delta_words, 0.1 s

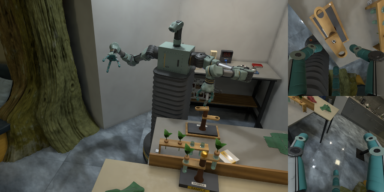R -284 703 1722, -7 45 -89, -99 6 11, 142, tips 0 -82 147, 71 41 147, -71 41 147. L 450 792 1292, -9 99 -6, -15 -7 -99, 77, tips 0 46 146, 40 -23 147, -40 -23 146. Base. Camera 1058, 1 50 86, 100 -2 0

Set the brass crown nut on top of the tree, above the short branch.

R right 3 up 1 tipaway 0 L right 3 down 1 tipaway 0 close 1t500501500i500500500m500501500 B508483516
